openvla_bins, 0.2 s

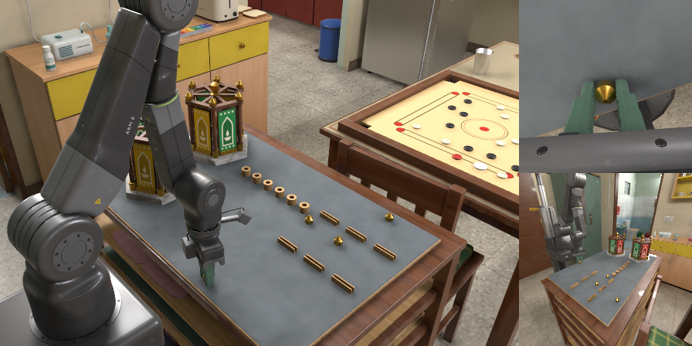R -114 224 1116, 0 83 55, 41 50 -76, 20. Base. Camera 830, 0 -83 -55

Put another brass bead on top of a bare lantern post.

127 119 124 128 128 128 0 128 128 128
